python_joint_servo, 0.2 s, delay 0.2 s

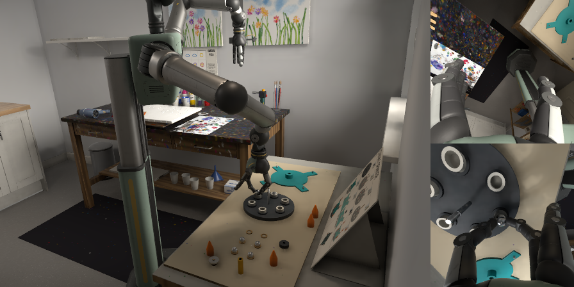R joints 71 45 -105 102 -65 -17 -6, 429 -244 861, -4 1 -100, -87 49 4, 14, tips 0 -18 144, 23 85 143, 0 14 146, -23 87 142. L joints -8 134 17 114 -74 42 -140, 426 387 1311, 0 0 -100, 0 -100 0, 126, tips 0 76 145, 23 -74 147, 0 -74 147, -23 -74 147. Torso joints 878. Base. Camera 267 -1434 1491, 0 94 -33, 100 -2 -5
right.servo_j([1.231, 0.787, -1.836, 1.779, -1.138, -0.301, -0.101])
right.gripper.move(0.014)
right.move_thumb(0.000, -0.018, 0.144)
right.move_index(0.023, 0.085, 0.143)
right.move_middle(0.000, 0.014, 0.146)
right.move_ring(-0.023, 0.087, 0.142)
left.servo_j([-0.137, 2.339, 0.303, 1.989, -1.287, 0.729, -2.438])
left.gripper.move(0.126)
left.move_thumb(0.000, 0.076, 0.145)
left.move_index(0.023, -0.074, 0.147)
left.move_middle(0.000, -0.074, 0.147)
left.move_ring(-0.023, -0.074, 0.147)
torso.move(0.878)
base.move(0.000, 0.000, 0.000)

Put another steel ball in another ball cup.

right.servo_j([1.233, 0.785, -1.851, 1.778, -1.118, -0.307, -0.102])
right.gripper.move(0.016)
right.move_thumb(0.000, -0.020, 0.145)
right.move_index(0.023, 0.086, 0.143)
right.move_middle(0.000, 0.015, 0.146)
left.servo_j([-0.137, 2.340, 0.302, 1.986, -1.288, 0.731, -2.440])
